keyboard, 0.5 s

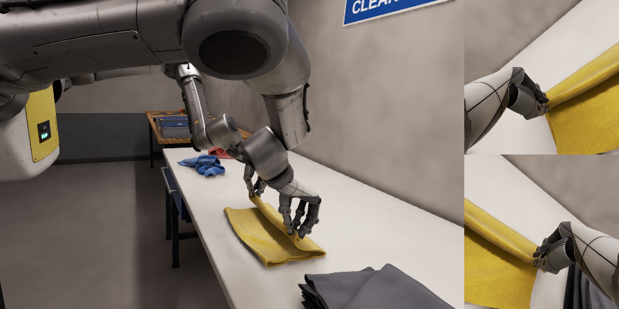R 164 336 617, 0 100 1, 94 -1 33, 0, tips 17 40 135, 27 55 136, 7 56 136, -11 52 132. L 86 335 837, 1 100 0, -94 1 -33, 1, tips 17 -40 135, 24 -55 136, 7 -58 137, -11 -52 132. Base. Camera 1227, 1 24 97, 100 -3 0

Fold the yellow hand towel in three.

R> a31 f28 s11 L> a31 f27 s11 x1
